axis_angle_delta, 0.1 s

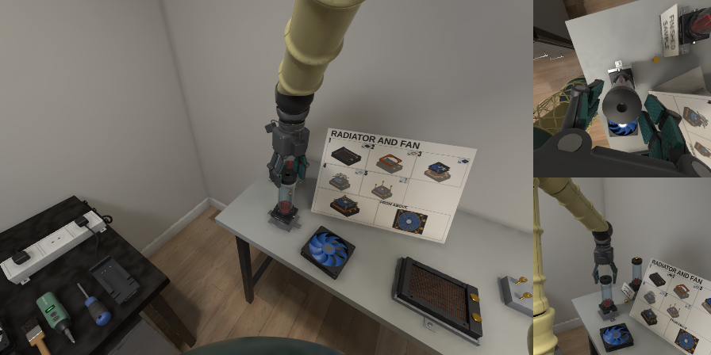R 613 -35 203, -1 0 -100, 49 -87 0, 68. Base. Camera 135 4 588, 77 4 -64, 5 -100 0

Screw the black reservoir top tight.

position: -0.1 0.0 0.0; rotation: 0.00 0.00 1.00 3.5
base: 0.0 0.0 0.0
